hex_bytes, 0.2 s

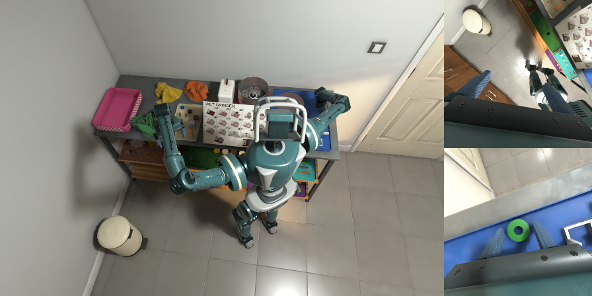R 667 1548 1223, 36 93 -10, -25 0 -97, 59. L -279 1060 705, 0 100 0, 88 0 48, 110. Base. Camera 1578, -4 85 52, 100 4 0

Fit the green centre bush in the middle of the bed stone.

7E980A84380080080075E800800800800800800000800800800
